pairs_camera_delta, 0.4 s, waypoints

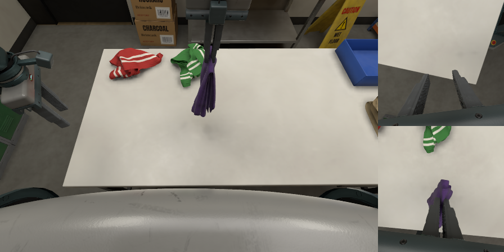R 58 -193 497, 0 46 89, 100 3 -1, 7. L -375 -32 528, 0 45 89, 37 83 -42, 50. Base. Head 0 63. Camera 1456, 0 -45 -89

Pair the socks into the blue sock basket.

R: position x=+1 y=+0 z=+0 rotation rx=+0.0 ry=-0.1 rz=+0.0 grip=+1 | L: position x=+1 y=+0 z=+0 rotation rx=+0.0 ry=-0.1 rz=+0.0 | base forward=+3 left=-101 turn_left=+0.3
